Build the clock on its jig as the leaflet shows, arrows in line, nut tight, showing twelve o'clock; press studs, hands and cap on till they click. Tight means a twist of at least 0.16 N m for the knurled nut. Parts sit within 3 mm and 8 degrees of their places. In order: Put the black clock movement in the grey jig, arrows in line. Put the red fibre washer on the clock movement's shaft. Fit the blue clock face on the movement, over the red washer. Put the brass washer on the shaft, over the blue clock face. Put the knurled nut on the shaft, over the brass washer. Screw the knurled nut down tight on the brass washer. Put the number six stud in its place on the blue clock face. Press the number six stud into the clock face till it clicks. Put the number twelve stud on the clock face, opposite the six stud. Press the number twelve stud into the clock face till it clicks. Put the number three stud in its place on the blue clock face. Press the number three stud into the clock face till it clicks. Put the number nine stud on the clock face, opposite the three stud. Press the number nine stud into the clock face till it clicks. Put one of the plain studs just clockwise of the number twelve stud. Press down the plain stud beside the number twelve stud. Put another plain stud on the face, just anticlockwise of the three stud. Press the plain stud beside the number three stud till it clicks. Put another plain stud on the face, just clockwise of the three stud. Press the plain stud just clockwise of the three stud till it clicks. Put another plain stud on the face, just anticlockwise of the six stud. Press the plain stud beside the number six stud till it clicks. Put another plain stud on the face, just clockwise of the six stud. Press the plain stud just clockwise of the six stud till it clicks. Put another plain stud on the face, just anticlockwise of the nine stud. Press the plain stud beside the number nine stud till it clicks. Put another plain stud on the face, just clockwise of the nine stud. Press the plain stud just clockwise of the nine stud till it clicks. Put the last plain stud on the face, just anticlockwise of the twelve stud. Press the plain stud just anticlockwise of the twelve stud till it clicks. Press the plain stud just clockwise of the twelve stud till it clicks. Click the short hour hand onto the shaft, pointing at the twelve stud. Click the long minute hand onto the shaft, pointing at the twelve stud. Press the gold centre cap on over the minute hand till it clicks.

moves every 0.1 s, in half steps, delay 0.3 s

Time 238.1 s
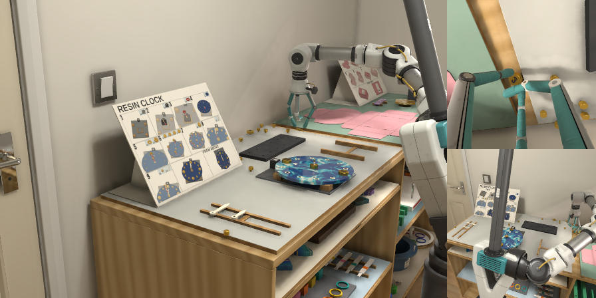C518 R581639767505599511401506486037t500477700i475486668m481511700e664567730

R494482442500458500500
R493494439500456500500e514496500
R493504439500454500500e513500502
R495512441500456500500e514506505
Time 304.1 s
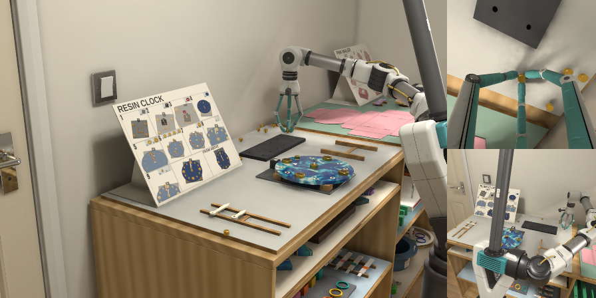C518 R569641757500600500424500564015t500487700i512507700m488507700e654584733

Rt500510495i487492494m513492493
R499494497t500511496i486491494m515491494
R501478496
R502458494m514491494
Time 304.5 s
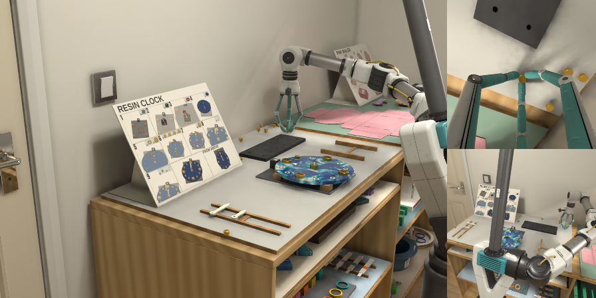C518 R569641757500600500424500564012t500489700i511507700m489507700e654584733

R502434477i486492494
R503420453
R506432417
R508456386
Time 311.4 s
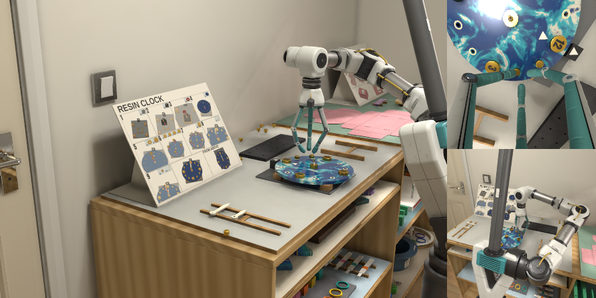C518 R574628655500600500424501564024t500482700i516509699m484509700e634568719

hold
hold
hold
R492510504
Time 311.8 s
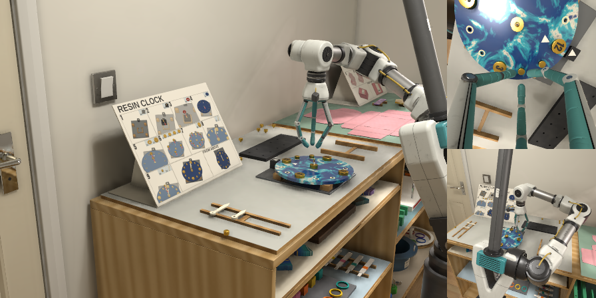C518 R576624653499600500424500565025t500481700i516509699m484509700e635566718

R483524510
R480536515
R482540512
R490534508501500498500
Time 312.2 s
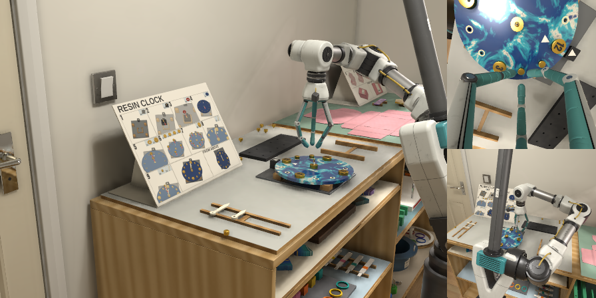C518 R575625654499600500424499564025t500481700i516509699m484509700e635566718

R496528502
R498524499
R499522497500500500500
R498524499
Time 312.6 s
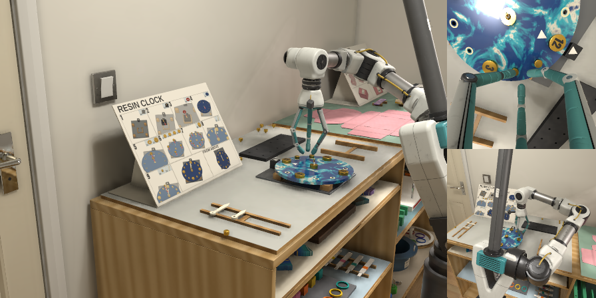C518 R573631656500600500424500564025t500481700i516509699m484509700e634570719

R497518501
R497504501
R498484499
R510460490t500498502
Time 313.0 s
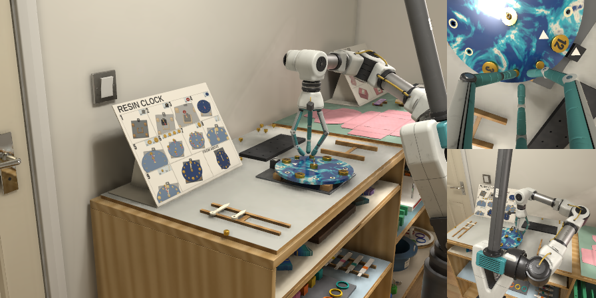C518 R573632656501600499423501564024t500483698i516509699m484509700e633571720

R522442479e513466492
R524444475
Rt500501500
hold
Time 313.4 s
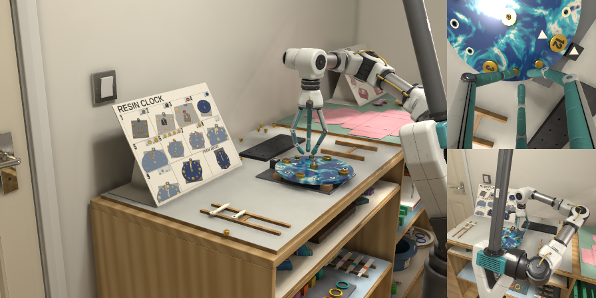C518 R573629655501600499424501564025t500480700i516509699m484509700e633571719

hold
R495498521
R488498545502502501500
R479502580502504501500
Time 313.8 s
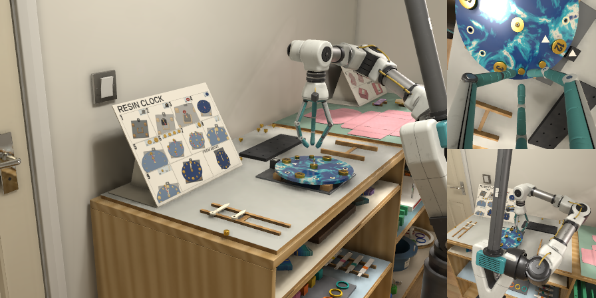C518 R576624653500600500424500564025t500481700i516509699m484509700e634566718

R472504604502504501500
R469506619502506501500
R466506627e540524530
R466506630503506502500
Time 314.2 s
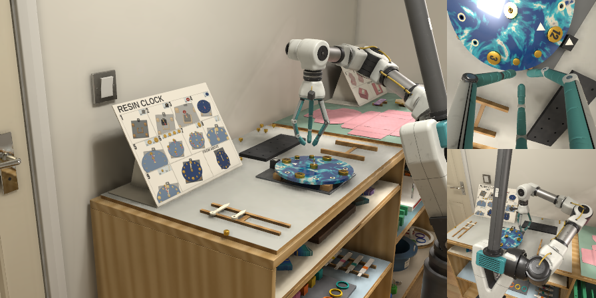C518 R573624661500600500424500565025t500481700i516509699m484509700e637568720

R466504630
R465504629504506505500
R465504629
R463506630502506504500
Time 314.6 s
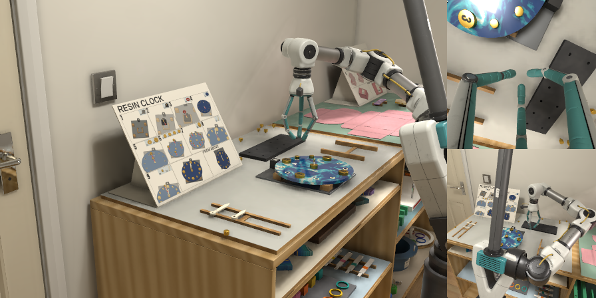C518 R568625682499600500426499567025t500481700i516509699m484509700e643572725

R465504629503504502500
R466506630503506502500e501508503
R466504630e493510500
R466504630503506502500e483508496
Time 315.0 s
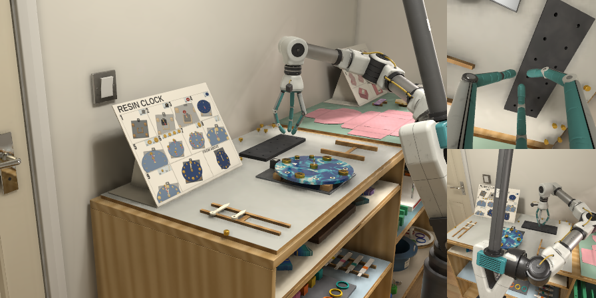C518 R562626704497600501428497569025t500481700i516509699m484509700e646575728

R465504629505504503500
R465506629505506503500
R466504627
R468508624503506502500
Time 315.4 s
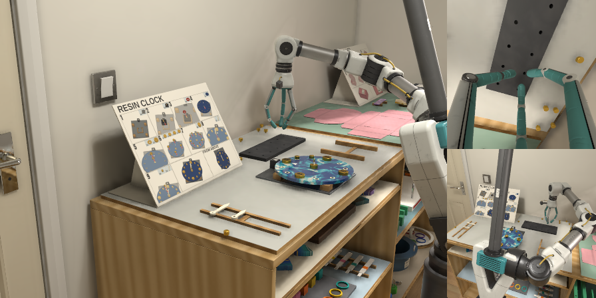C518 R556627725497600501430497571025t500481700i516509699m484509700e646576728

R469512615503504502500
R475524592505504503500
R482532568
R490528539503502502500
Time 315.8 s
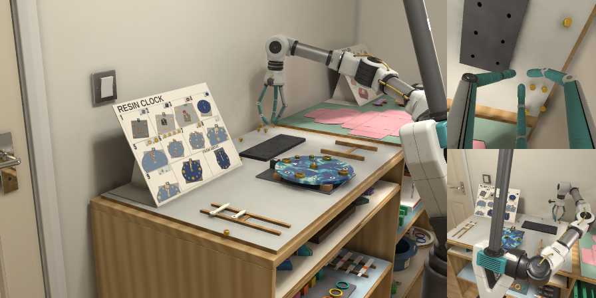C518 R550629747496600502432496573025t500481700i516509699m484509700e639577725

hold
hold
hold
hold
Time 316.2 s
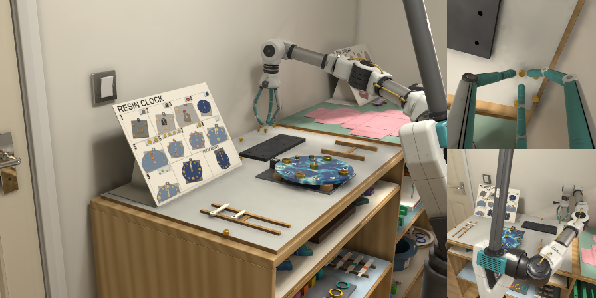C518 R547634758495600503433494574025t500481700i516509699m484509700e633580723

hold
hold
hold
R502496494
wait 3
R501512496
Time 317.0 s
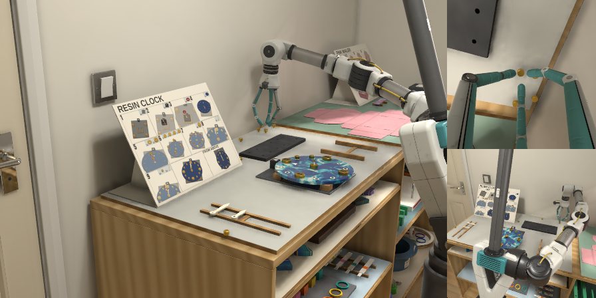C518 R547634758494600504434493574025t500481700i516509699m484509700e633580723

R501528496
R501536496
R501534496
R501522496
